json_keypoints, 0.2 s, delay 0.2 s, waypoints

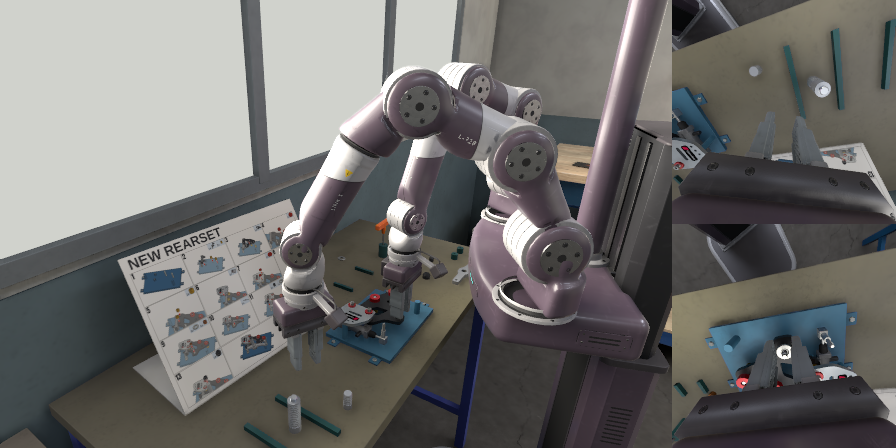R 290 32 67, 0 0 -100, 34 94 0, 23. L 432 277 101, 0 0 -100, 73 68 0, 27. Base. Camera 228 864 623, 23 -89 -39, -97 -25 0
{"right": {"points": [290.3, 31.7, 186.6, 282.7, 11.6, 66.6, 297.4, 51.7, 66.6]}, "left": {"points": [432.6, 277.7, 220.7, 449.5, 293.1, 100.7, 415.5, 261.3, 100.8]}, "base": [0.0, 0.0, 0.000]}

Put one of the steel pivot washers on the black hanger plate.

{"right": {"points": [290.5, 32.1, 176.6, 286.7, 22.3, 56.7, 293.5, 41.1, 56.6]}, "left": {"points": [432.5, 277.2, 221.0, 449.4, 292.6, 100.9, 415.4, 260.8, 101.0]}, "base": [0.3, -0.1, 0.000]}
